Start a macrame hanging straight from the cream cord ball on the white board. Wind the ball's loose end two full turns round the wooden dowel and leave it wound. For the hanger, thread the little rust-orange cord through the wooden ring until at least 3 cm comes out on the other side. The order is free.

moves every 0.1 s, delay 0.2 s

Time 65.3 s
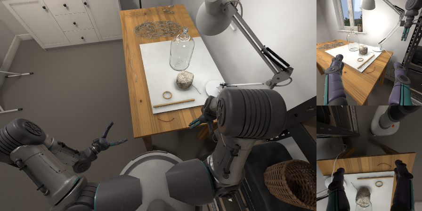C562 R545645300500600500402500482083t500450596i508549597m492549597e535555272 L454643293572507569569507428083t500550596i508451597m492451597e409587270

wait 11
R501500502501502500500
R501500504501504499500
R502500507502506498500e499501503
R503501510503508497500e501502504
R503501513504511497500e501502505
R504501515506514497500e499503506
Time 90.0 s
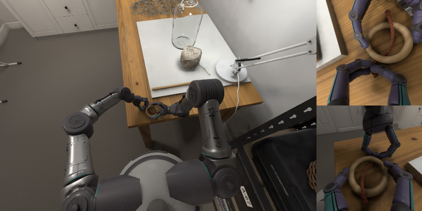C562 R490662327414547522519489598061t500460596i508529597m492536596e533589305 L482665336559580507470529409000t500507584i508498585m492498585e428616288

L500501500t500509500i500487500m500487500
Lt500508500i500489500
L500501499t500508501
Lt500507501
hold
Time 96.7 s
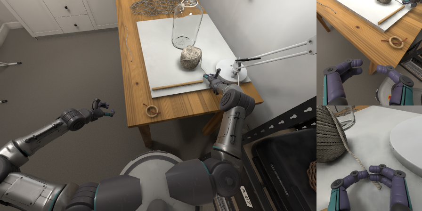C562 R574659381500548588599515492000t500493584i508505585m492504584e565600303 L444640320549564559577500436020t500517584i508485585m492485585e394596250

R502500479
R502500482m500502501
R501500488
Rm500502501
hold
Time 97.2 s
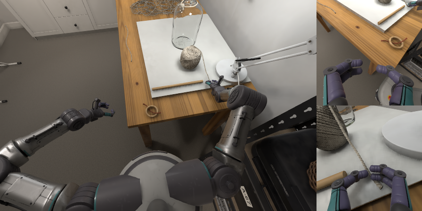C562 R575659370500548588599515492002t500493584i508506585m492506584e567594300 L444640320549564559577500436020t500517584i508485585m492485585e394596250

hold
R499501505m500501501
R498501510
R497500511m500501502
R497500510
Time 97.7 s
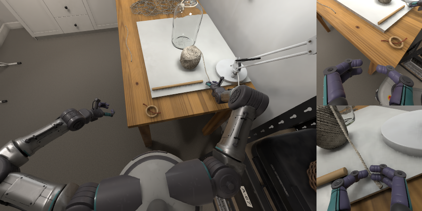C562 R575659371500548588599515492002t500493584i508506585m492506584e567595301 L444640320549564559577500436020t500517584i508485585m492485585e394596250

R498500507
hold
hold
hold
R500494501499501499500t500498500i500502500m500504502
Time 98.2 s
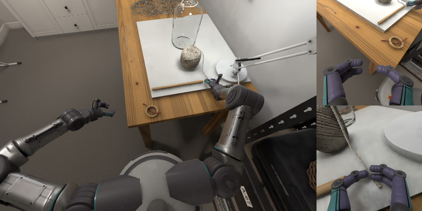C562 R574659375500548588599515492002t500493584i508506585m492506585e566596302 L444640320549564559577500436020t500517584i508485585m492485585e394596250

R500488501496503499500t500494500i500506499m500508501
R499487501493505498500t500493500i500508500m500509500
R499489502491506497500i500506500m500505499
R499491503488507496500
R499491503487508496500m500500499
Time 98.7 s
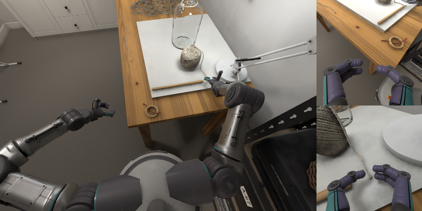C562 R574655375507556583598511484015t500487584i508513585m492514586e562591302 L444640320549564559577500436020t500516584i508485585m492485585e394596250

R499490503486508496500
R499491502486506496500
R499495501489498496500
R500499501491490496500
R501501501492486496500
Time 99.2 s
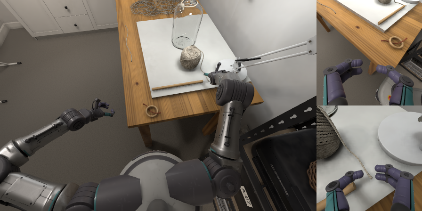C562 R573651376518573566597499475017t500486584i508514585m492514585e555588303 L444640320549564559577500436020t500517584i508485585m492485585e394596250

R500501501493485496500
R500500501493485496500
R501501500493486497500
R501501500494487497500
R501501501494488497500
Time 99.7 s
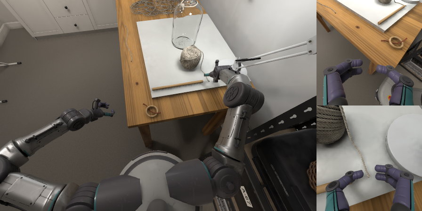C562 R573652376507581558599490502017t500486584i508514585m492514585e564593302 L444640320549564559577500436020t500517584i508485585m492485585e394596250

R500500501495490498500
R500500500496491499500
R500501500497493499500
R500501500497495499500
hold
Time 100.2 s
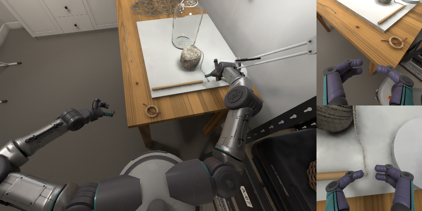C562 R573652377500586551597487522017t500486584i508514585m492514585e566598302 L444640320549564559577500436020t500517584i508485585m492485585e394596250

hold
hold
R497507505499503498500
R494514509499505497500
R494517508499505498500
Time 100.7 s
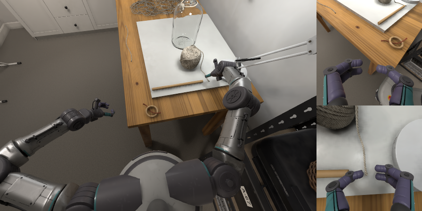C562 R573654378501587549596486522017t500486584i508514585m492514585e564601304 L444640320549564559577500436020t500517584i508485585m492485585e394596250

R496517506499504499500
R498514503
R499510501500501500500
R500505500
hold
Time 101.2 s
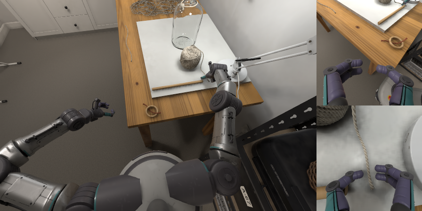C562 R571661380505588548597485517017t500486584i508514585m492514585e558610306 L444640320549564559577500436020t500517584i508485585m492485585e394596250

Rt500499501
hold
Rt500501501i500498500m500499500
Rt500504501i500495500m500495500
Ri500495500
Rt500504501i500495500
Ri500495500m500496501
Rt500503500i500495500m500496501
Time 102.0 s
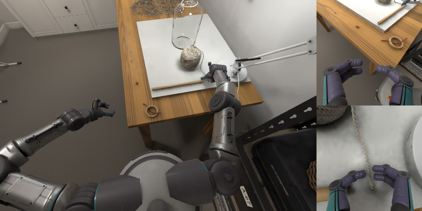C562 R571662380506587548597485517008t500490584i508509585m492510584e558611307 L444640320549564559577500436020t500517584i508485585m492485585e394596250

Rt500503500i500495500m500496501
Rt500504500i500495500m500496501
Rt500504500m500496501
Rt500504500i500495500m500496501
Rt500504500i500495500m500496501
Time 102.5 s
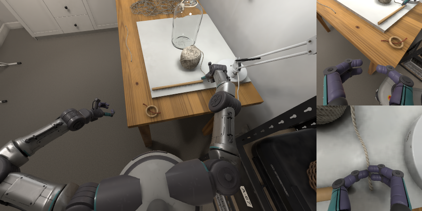C562 R571662380506587548597485517000t500495584i508502585m492506584e558611307 L444640320549564559577500436020t500517584i508485585m492485585e394596250

Rt500505500m500496501
Rt500505499m500495501
Rt500506498m500495500
Rt500503497i500496497m500498499
Rt500506495i500494496m500496498
Rt500506494i500493495m500495497
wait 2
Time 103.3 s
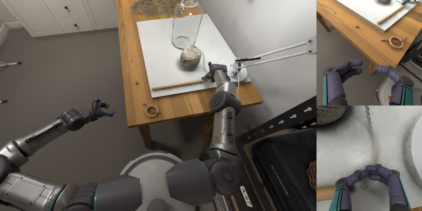C562 R571662380506587548597485517000t500497585i508498586m492505584e558611307 L444640320549564559577500436020t500517584i508485585m492485585e394596250

hold
R500497499t500506496
R499491498
R499484498t500505496i500496497m500496498
R500479497501500500500t500504497i500497498m500497499
R499477498502500500500
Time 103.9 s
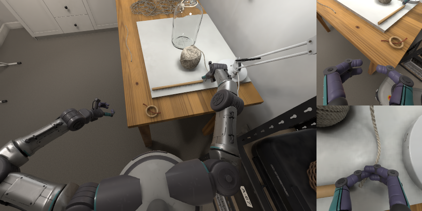C562 R571658380506588548597485517000t500497585i508498585m492504585e559606306 L444640320549564559577500436020t500517584i508485585m492485585e394596250

R499478498
R499486499501500500500i500497498
hold
hold
hold
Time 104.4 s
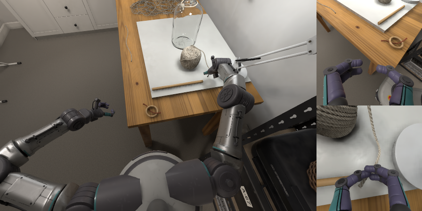C562 R570650379506586550597484516000t500497585i508498586m492504585e561598304 L444640320549564559577500436020t500517584i508485585m492485585e394596250

R499487501502500500500
R499474502505499501500
R498462504508499503500
R497455505509499503500
R496450505510498503500
R495448505511498504500
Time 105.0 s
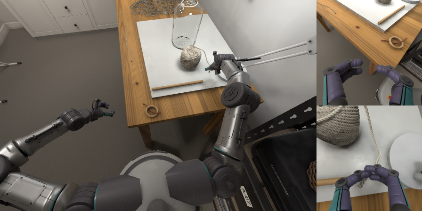C562 R570637381503582558598485516000t500497585i508498586m492504585e562590301 L444640320549564559577500436020t500517584i508485585m492485585e394596250

R492449507512499505500e503486492
R487451508513500506500t500503498
R482454510514502507500m500498499
R476457511515503507500t500504498i500496497
R472460511516503508500t500501499i500499498m500499500
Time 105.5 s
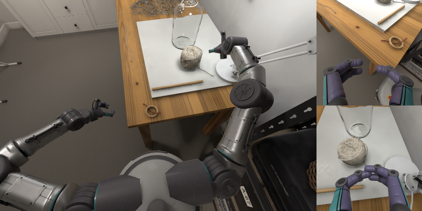C562 R564610385496567574598490515000t500498584i508498586m492503584e562582297 L444640320549564559577500436020t500517584i508485585m492485585e394596250

R469463509514501508500i500502498
R461474503507497505500
R453486497501492502500t500502499m500499499
R450495492497489500500t500502499i500499499
R449500490495488499500i500498499
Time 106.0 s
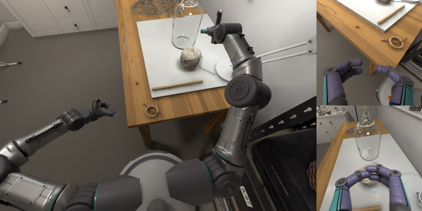C562 R546592389489549586599499514000t500498584i508501585m492503585e553576297 L444640320549564559577500436020t500517584i508485585m492485585e394596250

R450506491494489499500
R452514492494491499500t500502499
R455523494496493499500
R458531496496495498500
R460534497496496498500
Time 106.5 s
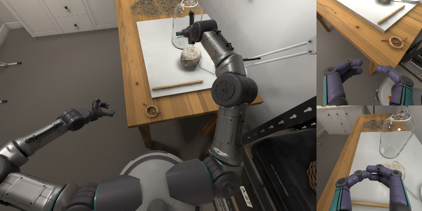C562 R522594385474556579595500531000t500498584i508501585m492503585e545575297 L444640320549564559577500436020t500517584i508485585m492485585e394596250

R461535497497496499500e480514508
R461535496497496499500e480517508
R462535495497497498500
R463535492497498497500
R465536489498498496500
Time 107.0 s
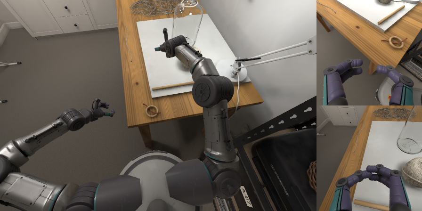C562 R497614383470563572592499540000t500499584i508501585m492503585e531583302 L444640320549564559577500436020t500517584i508485585m492485585e394596250

R467538485498499495500
R468539483498500494500
R469539482499500494500
R470538481498500494500
R474538477495501494500
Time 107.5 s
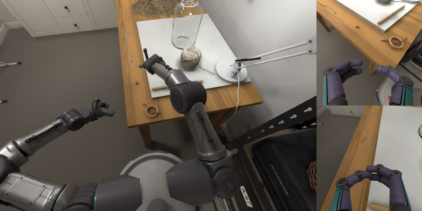C562 R478635376474568568591493541000t500499584i508501585m492503585e514591300 L444640320549564559577500436020t500517584i508485585m492485585e394596250

R478538474492503494500e481521494
R484535471489503495500e490516498
R489531471487504495500e495514499
R492526474488504496500e497513500
R493521478490503497500t500501499i500499499e498512500
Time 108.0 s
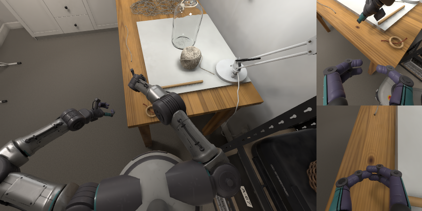C562 R467654364483578561591489540000t500499584i508501585m492503585e506599297 L444640320549564559577500436020t500517584i508485585m492485585e394596250

R495517482492502497500e498511500
R497513487494502498500e499510501
R498507493496501499500
hold
hold
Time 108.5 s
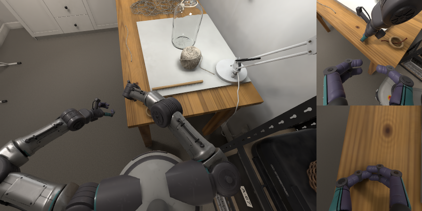C562 R463666352491588546593490536000t500498584i508502585m492503584e505607297 L444640320549564559577500436020t500517584i508485585m492485585e394596250

hold
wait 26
R503488500
R507475501t500499499i500501499m500501500e510476504
R516467504501501501500t500492500i500507500m500506500e517466505
R527465508503502502500t500487501i500512500m500511500e522461504
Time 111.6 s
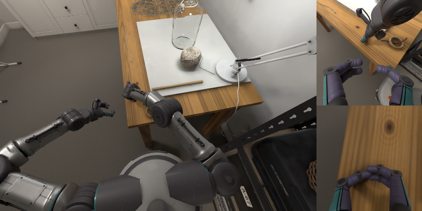C562 R464662352491589545592490537000t500498584i508502585m492503584e507602298 L444640320549564559577500436020t500517584i508485585m492485585e394596250

R537471512504504503500t500487501i500512501m500511501e527462501
R544478514505504504500i500509500e529467501
R548481515506504504500m500504500
R549482515506505504500i500502500
R549482515506505504500
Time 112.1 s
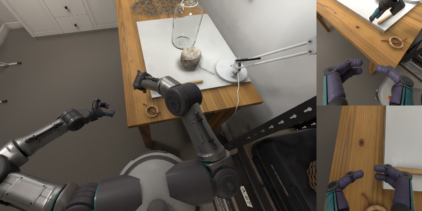C562 R482647358489585552595493531019t500484584i508514585m492514585e521583299 L444640320549564559577500436020t500516584i508485585m492485585e394596250

R548482515506505504500
R548482515506505504500
R549483516506505504500
R549486517506505504500
R549490517507507504500
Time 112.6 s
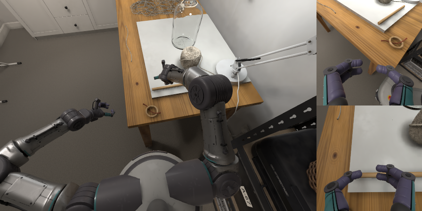C562 R509637366488577562598497522021t500483584i508515585m492515585e536574297 L444640320549564559577500436020t500517584i508485585m492485585e394596250

R549495518508508504500
R549499520509509504500
R549501520510510503500
R549501520510510503500
R549500520509510503500
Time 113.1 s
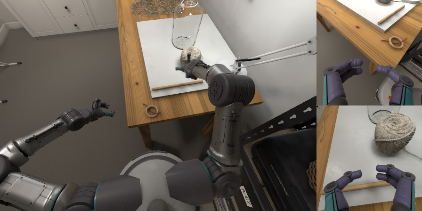C562 R536634376493566575600503507021t500483584i508515585m492515585e544576298 L444640320549564559577500436020t500517584i508485585m492485585e394596250

R549501520509510504500e515519509
R546501519509509503500
R541501518508508503500
R536500516507507503500
R531500513506507502500
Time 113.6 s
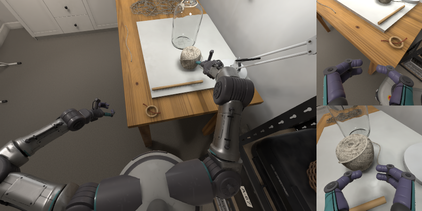C562 R562634387503553585599509490021t500483584i508515585m492515585e554586302 L444640320549564559577500436020t500517584i508485585m492485585e394596250

R524500510505505501500
R518500507504503501500
R511500504502502501500
R504500501
hold
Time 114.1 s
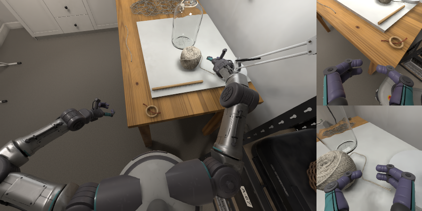C562 R576635392510545589597513482021t500483584i508515585m492515585e563596303 L444640320549564559577500436020t500517584i508485585m492485585e394596250

hold
hold
R500505500e498504501 L500504500e500505500
R500513500e497512501 L500513500e500513500
R499520500e497519501 L500521499e500519500
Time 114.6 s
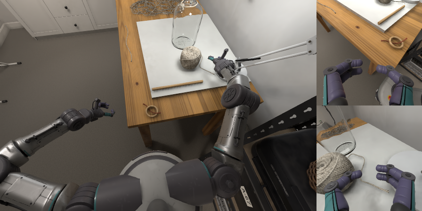C562 R576635392510545589597514482021t500483584i508515585m492515585e563596303 L444641320549564559577500436020t500517584i508485585m492485585e394597250

R499524500e498522501 L500524499e500522501
R500522499e499520501 L500522500e500520501
R500519500e500519500 L500519500e500518501
R500515500e501517499 L500515500e500517499
R500509500e503513498 L500509500e500515498
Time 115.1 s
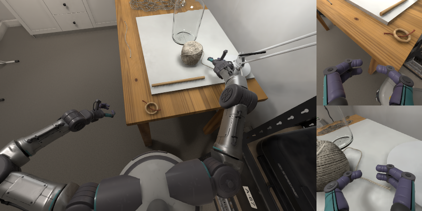C562 R576637392510545589597514482021t500483584i508515585m492515585e562597304 L444642320549564559577500436020t500517584i508485585m492485585e394597250

Re502507498
hold
hold
R501500499
Rt500502500i500499500m500499500
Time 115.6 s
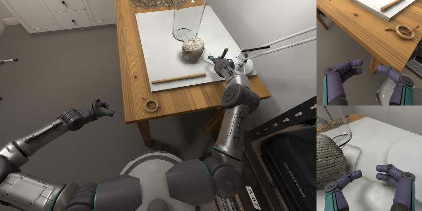C562 R576634393510545589597514482021t500483584i508515585m492515585e563596303 L444640320549564559577500436020t500517584i508485585m492485585e394597250

R495506503499499500500t500506500i500496500m500496500e502510501
R496508506499500501500i500495500m500495500e511521499
R501507506i500495500m500495500e511524500
R504508505499501500500t500503500i500495500m500495500
R501512503i500495500m500495500
